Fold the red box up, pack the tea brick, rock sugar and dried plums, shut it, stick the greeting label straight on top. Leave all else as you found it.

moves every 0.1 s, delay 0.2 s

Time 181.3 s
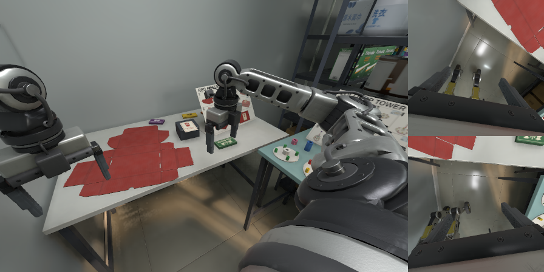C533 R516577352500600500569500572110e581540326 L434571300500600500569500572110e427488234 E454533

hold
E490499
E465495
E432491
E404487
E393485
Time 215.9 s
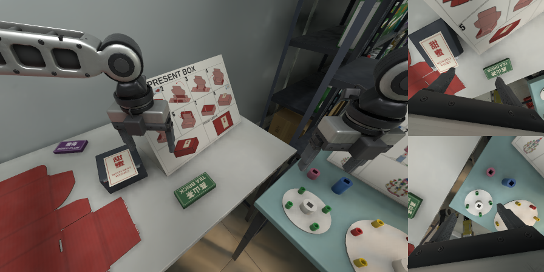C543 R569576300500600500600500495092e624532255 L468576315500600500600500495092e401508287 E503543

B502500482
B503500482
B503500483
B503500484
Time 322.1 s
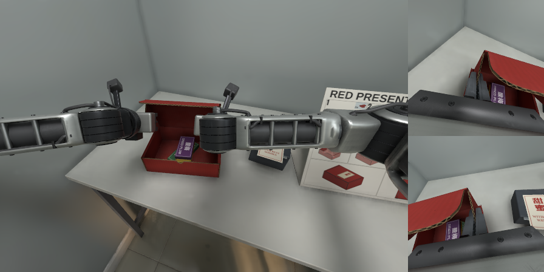C543 R512577342513553584598503483003e578544295 L457577347503553585600497499003e387539278 E503543

R500522486525498495500e487519497 L497522487525502500500
R501520488522496494520e489517497 L497520489522504502500
R501513493512497496500e494510498 L498512493512503502500
hold
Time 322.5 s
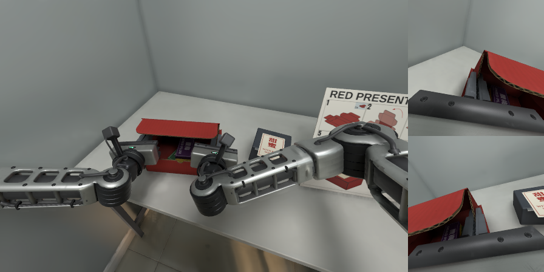C543 R511586335514513598599506485010e570555294 L457587340505514599600494496003e388555272 E503543

R501500500500501500500 L500501500
R500502497497500500500 L500498502496500501500
R500506486490497498500 L499491506487503505500
R501509480486495496500 L498486508482505507500
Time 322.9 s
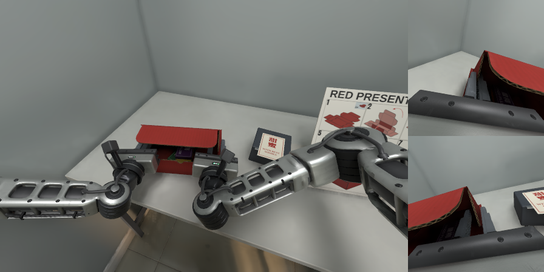C543 R511588334513512599599505487023e570556294 L457587340506512599600495495002e387555272 E503543

R501506486491497497500 L499490506488503504500
R500502496497499499500
hold
hold
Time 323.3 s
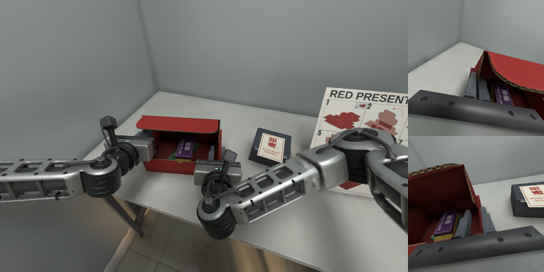C543 R511590328509524597600500491023e573556294 L456583342509530595600500491003e384548271 E503543

hold
hold
L500499501
L500499502
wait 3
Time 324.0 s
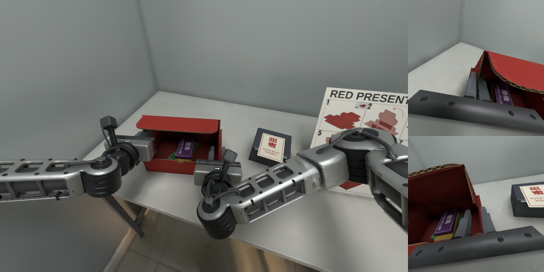C543 R511590328509524597600500491023e573556294 L456583342509530595600500491002e384548271 E503543

R523498503492490492504e535474497
R543495506483481483500e568448489
R540487508480477480500e571436481
R523482511479476480500e551435477 Le500501500
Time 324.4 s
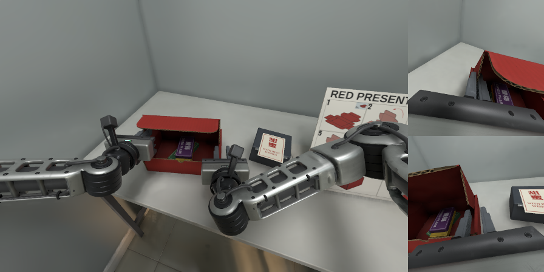C543 R520589329500534594599488505027e587545292 L456583342509530595600500491002e384548271 E503543

R515479513479476480500e535436476
R513478513480476480500e523439476 L500500500500500500500
R510476512481477479500 L500499499
R506472509484478478507
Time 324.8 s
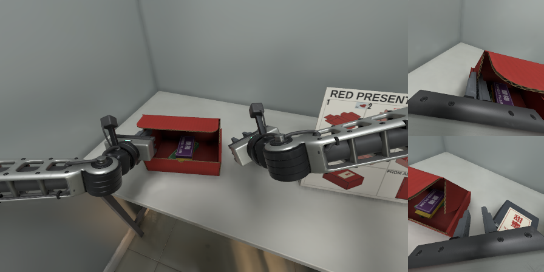C543 R529581335484563576583467545027e603519282 L456583342509530595600500491002e384548271 E503543

R498466502492479474500
R491461496500481470514
R486460493504482468500
R482462491504483470504e461459498
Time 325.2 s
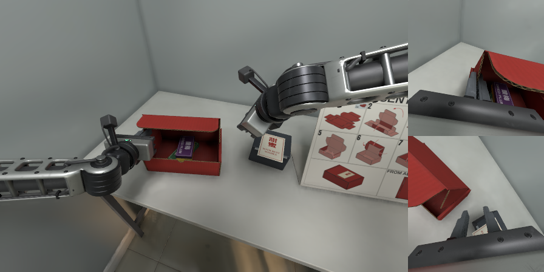C543 R528566336490577563549449570040e597497278 L456583342509530595600500491002e384547271 E503543

R470475487501486477500e456468502
R456488483497490485500e450480508
R448498484496494491500e446490512
R446502488497496494500e445497512
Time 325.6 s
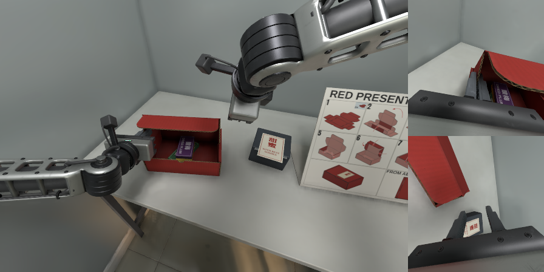C543 R519556332503577564516436575044e584486279 L456583342509530595600500491002e384547271 E503543

R444507493498498497500e444504512
R446509497e447509510
R465506499
hold
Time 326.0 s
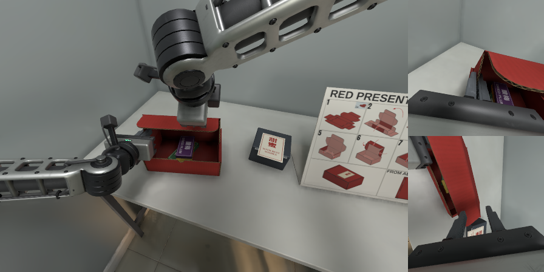C543 R495557327506579561507439579044e560484284 L456583342509530595600500491002e384547271 E503543

R500500500
hold
R500502501
R501509508502499500500
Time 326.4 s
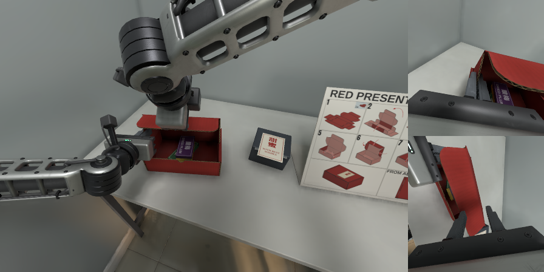C543 R489558327506579561508439579044e551486285 L456583342509530595600500491002e384547271 E503543

R501515514503498500500 L500500500501500500520
R501512511
R501504504501499500500
hold
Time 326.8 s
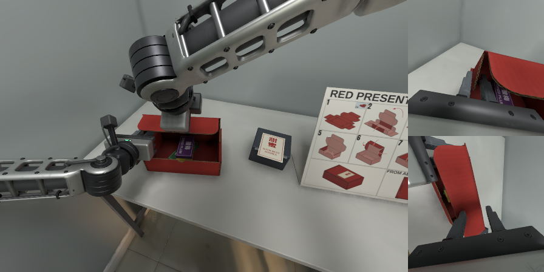C543 R489562331505577563506437577045e551488287 L456583342509530595600500491022e384548271 E503543

L500502498
L499514488503499499500
L494524479504500501503
L478518488498508509500
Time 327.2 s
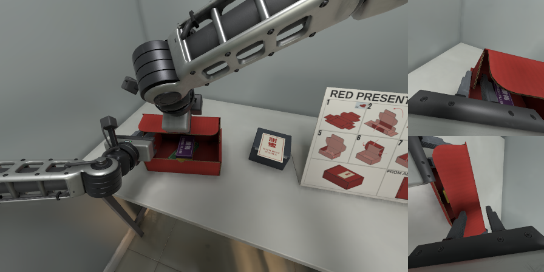C543 R490562331504577564506436577044e551488287 L456585340508528596600500491022e384549270 E503543

L464505503489517517500
L469498511485521520500
L484497512485522520500
R500501501 L494497512486521519500
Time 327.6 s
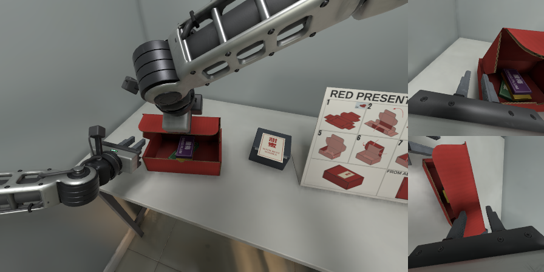C543 R490562331504577564506436577044e552488287 L446590338518538591596515475025e378544261 E503543

L497497511487519517500
L498498510487518517500e504480515
L499499511487519518500
L499499510487520518506
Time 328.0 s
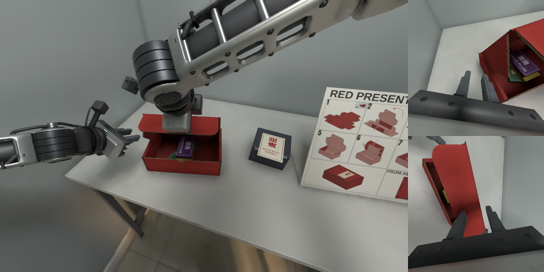C543 R490562331504577563506436577044e551488287 L443588343529561574578530445025e375534257 E503543

R500501500 L501501506485522518500
L505501501484525516509
L509503496483527514500
L510504492482527513508
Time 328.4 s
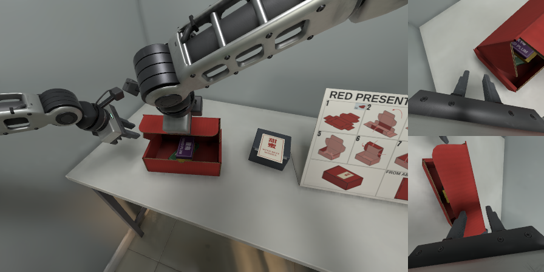C543 R490563331504577564506436577044e551489287 L443589347529583547543532416041e381525269 E503543

L511504490482528512500
L512505490482527509535
L515510491485520496500
L517516492488510483500
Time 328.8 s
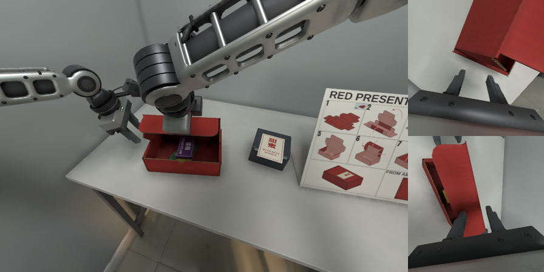C543 R490563331504577564506436577044e551489287 L447590344526595516506515401062e388522278 E503543

L510521495492504485500e502516503
R500501500500500500509 L503522499
R500506502500500500500 L501514500500500499500
R500513504500500500508 L500508499
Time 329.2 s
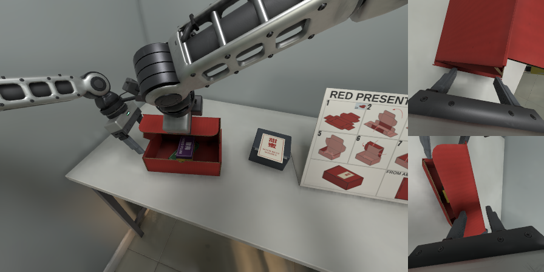C543 R490563331504577564506436577044e551488287 L452597341542591496492500400084e393527284 E503543

R500520507501500500500
R500523509502500500492
R501524514
R501522519501500500483e494514507
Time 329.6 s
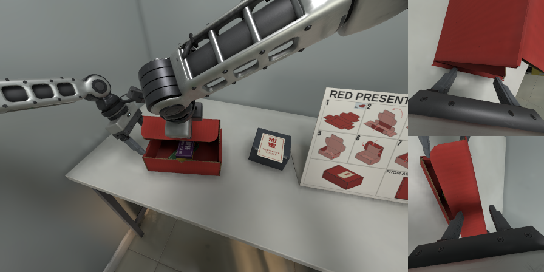C543 R490570334504576565506435576058e549492290 L453598342543590497492500400083e393528285 E503543

R501518519e495511505
R501514514499500500500
R501510503497500500496
R500509493496500500500
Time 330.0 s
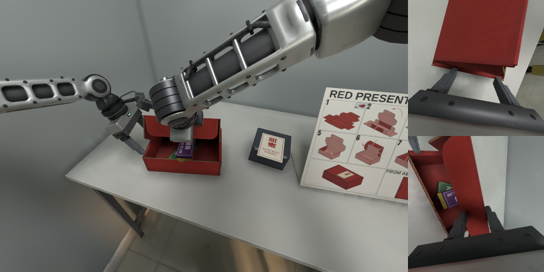C543 R490577340504576565506435576042e548497292 L453597342543590497492500400083e393528285 E503543

R499514487503500499500
R499519485510500499500e486509502
R499520486508500499500e491516506
R499520489501500500504e497517507
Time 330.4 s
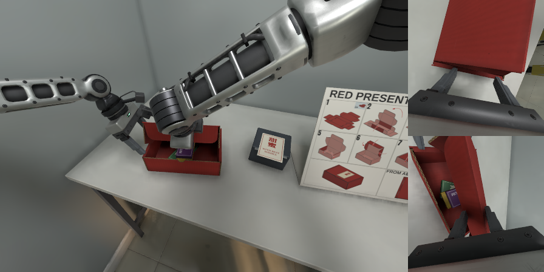C543 R490582335505573568506432573040e545499293 L453597342543590497492500400083e393528285 E503543

R499519491494500501500
R500518493489500501500
R500511497491500500500
hold
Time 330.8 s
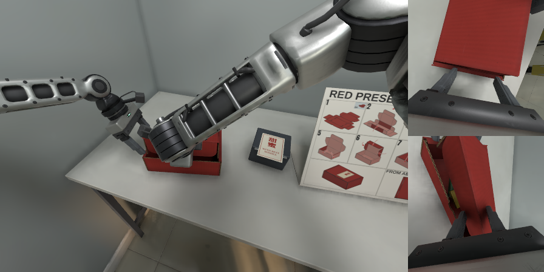C543 R489589331504577564506436576045e545505295 L453597342543590497493500400083e393528285 E503543

R500503502499500500500
hold
R500502502
hold
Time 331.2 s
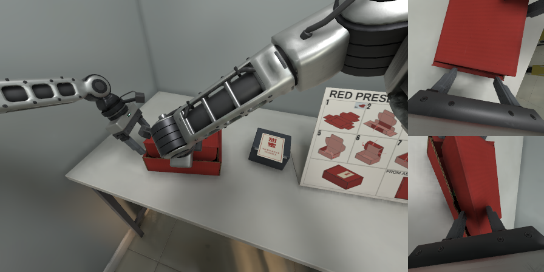C543 R489590330504578562506438578045e546506295 L453597342543590497492500400083e393528285 E503543

hold
R500503490484500501530
R499505479470500502540
R498510479470500503500
R498515485479500502500
R499520490486500501500
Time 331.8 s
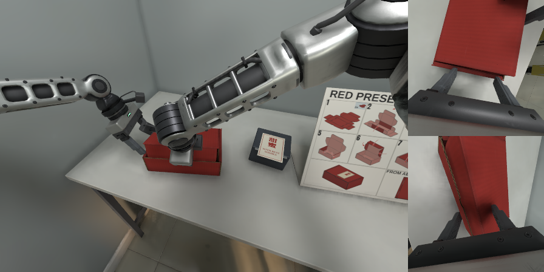C543 R489592325503592539507461592086e552509297 L453597342543590497492500400083e393528285 E503543

R499519495491500500500
R499514498495500500500
R500508499
R500504500
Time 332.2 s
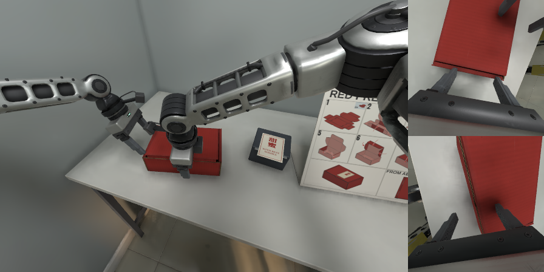C543 R489598322502597522508478597086e553515299 L453597342543590497492500400083e393528285 E503543

hold
hold
hold
R504480498e507485497 L495489497
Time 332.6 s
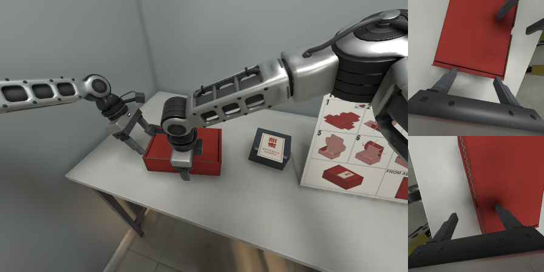C543 R489600321502598521508479597086e552516299 L453597342543590497492500400083e393528285 E503543

R510460496501500500485e515471493 L489471495
R523455496507502498500e523464489 L482462491
R537465497514505496476e525464486 L475470485
R548474499520507495500e526464483 L467481482
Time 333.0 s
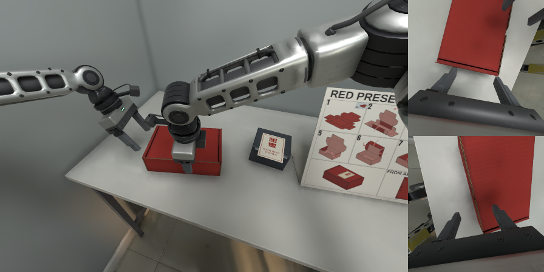C543 R494587320503597525508475596071e558506296 L448588339542591497492500400084e389524280 E503543

R556480500524509494486e524467482 L465488480
R559487500526509493500 L477495486
R559494501526509493500 L492499495
R559507501526510493500
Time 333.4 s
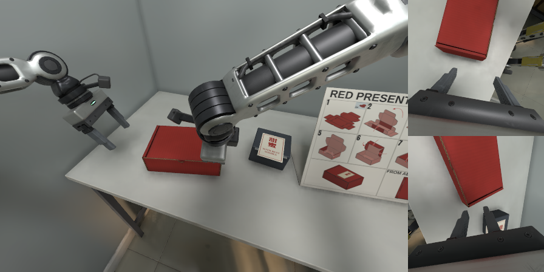C543 R513579319513585550515448584034e566495290 L436582332542591497493500400084e382523271 E503543

R558517501526510493500
R557522500526509493500e499537519
R553521499525508494500e499546520
R534514499516505496500e498532513
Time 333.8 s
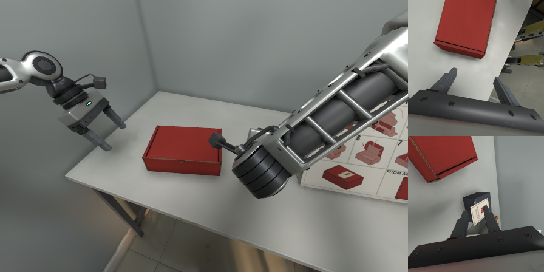C543 R541583319531555578518417552034e570499292 L436582332542591497492500400084e381523269 E503543

hold
R501500500501501499500
hold
hold
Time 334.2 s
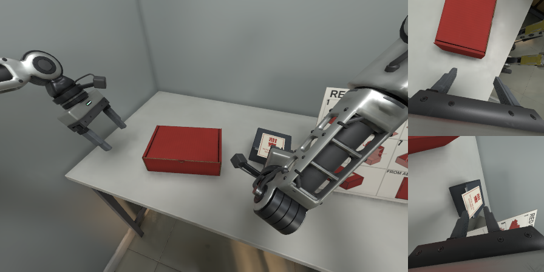C543 R550587319536542583517409539034e569507295 L436582332542591497493500400084e381523269 E503543

hold
L500500499
L500501499
hold
hold
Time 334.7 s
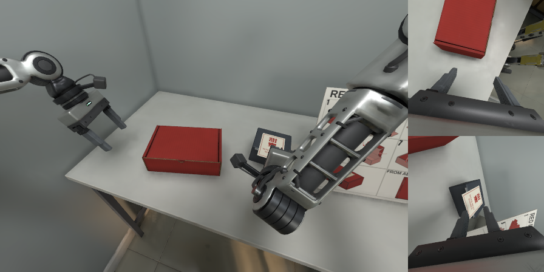C543 R550587319536542583517409539034e569507295 L436582332542591497492500400084e381523269 E503543

hold
R502517503
R503531507e505534508
R505528511e513532505
R507515513e515517500
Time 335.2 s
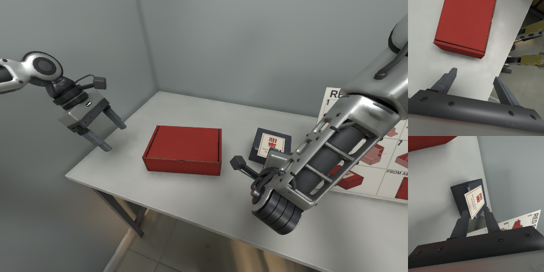C543 R550591320536542583517409539034e569509296 L436582332542591497493500400084e381523269 E503543

R506508515500500500500e514508498
R505506514500500500489e512506498
R504503508e510504498
R501499503500500500481e510504498
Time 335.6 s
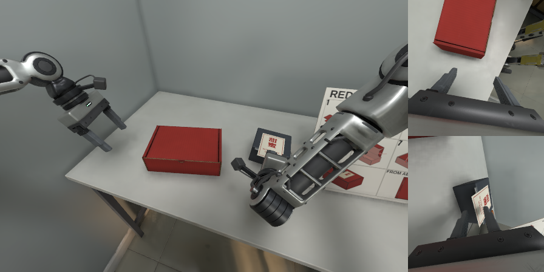C543 R553598326537542583517409539030e576519297 L436582332542591497493500400084e381523269 E503543

R500497500e511505497
R500496500500500500489e508502498
R500496500e508501498
R500500500e508504498
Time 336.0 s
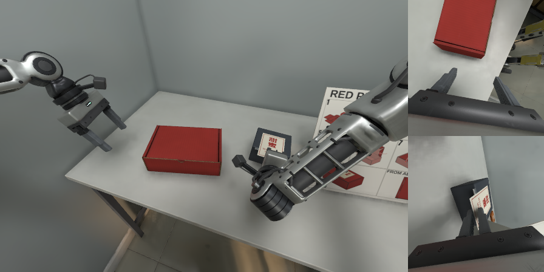C543 R553596327537541583517409538005e579520296 L436582332542591497493500400084e381523269 E503543

R500503500
hold
hold
hold
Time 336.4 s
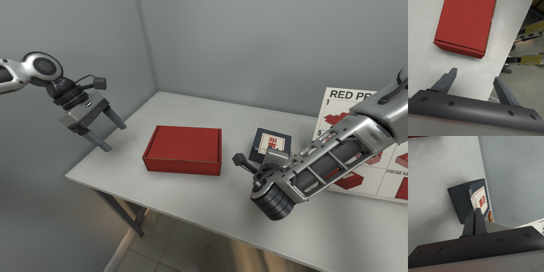C543 R553595327537540584516409537002e581521295 L436582332542591497493500400084e381523269 E503543

R500494499e509497496
R500483499e518493492
R499470498
R499463499
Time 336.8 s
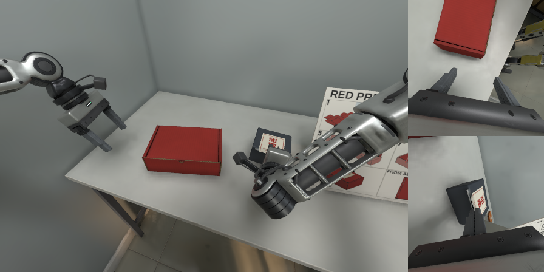C544 R553592327537542583517409538000e585520293 L436582332542591497492500400084e381523269 E503543

R499461501
R497463501498500501500
R482475504487498505500
R463488507475495509500e502476490
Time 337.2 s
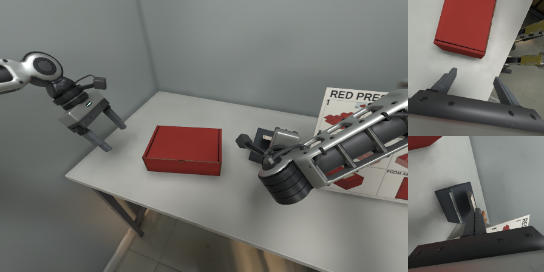C543 R553578327536543583517410539000e589512290 L436582332542591497492500400084e381523269 E503543

R452494509472492511500e493482496
R447496508475491510500
R445498508481492507500
R443500507488491504500
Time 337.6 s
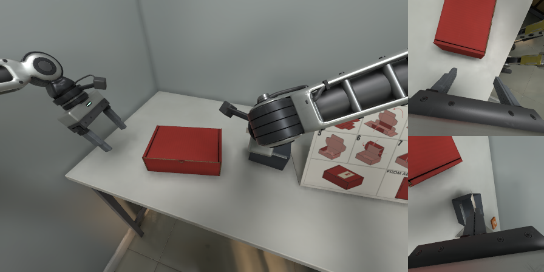C543 R537572330523571566523430567000e590503286 L436582332542591497493500400084e381523269 E503543

R443501506501491500500e456501516
R445501506515492497500e446499514
R448504505525492496500
R452507504530493496500
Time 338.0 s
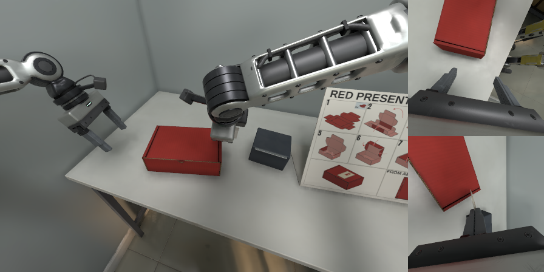C543 R513572333513578562516437576000e576503292 L436582332542591497492500400084e381523269 E503543

R456509503533493496500
R460508502533493497500
R474505501522495498500e462522500
R491501500
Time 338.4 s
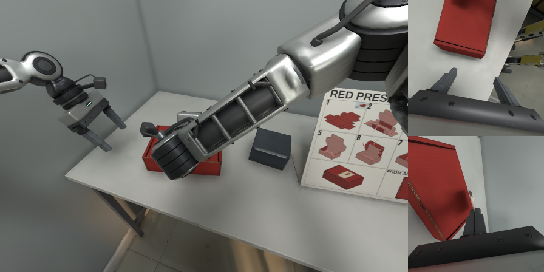C543 R491575335508538592503407538000e542510296 L436582332542591497492500400084e381523269 E503543

hold
hold
R500518500506500500500e498528505
R500534500511500500500e496552507
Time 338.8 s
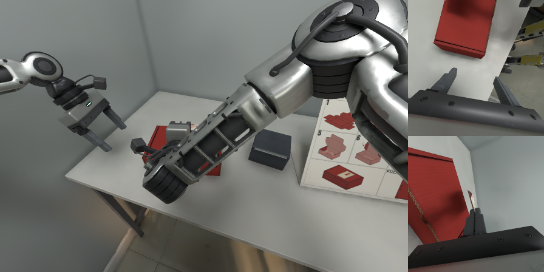C543 R489576335507531595502405531000e539513296 L436582332542591497493500400084e381523269 E503543

R500535498508500500500e499551505
R500524496e504536502
R500518495e506527501
R500517495e506525500
